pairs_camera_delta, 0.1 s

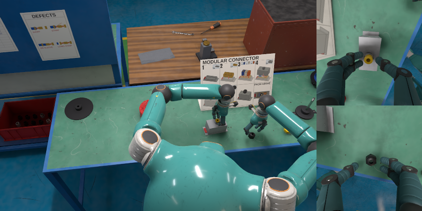R 499 131 1376, 1 62 78, 91 -33 25, 50, tips 0 -34 146, 12 33 146, -12 33 146. L 316 76 1379, 1 59 81, 22 79 -58, 28, tips 0 23 145, 12 -22 146, -12 -22 147. Base. Camera 1221, -2 -63 -78

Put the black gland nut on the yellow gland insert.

R: grip=+1 thumb thumb_x=+0 thumb_y=+0 thumb_z=+0 index index_x=+0 index_y=+0 index_z=+0 middle middle_x=+0 middle_y=+0 middle_z=+0 | L: position x=-2 y=-15 z=-16 rotation rx=+0.4 ry=+0.5 rz=-0.4 grip=+1 thumb thumb_x=+0 thumb_y=+0 thumb_z=+0 index index_x=+0 index_y=+0 index_z=+0 middle middle_x=+0 middle_y=+0 middle_z=+0 | base forward=+0 left=+0 turn_left=+0.0
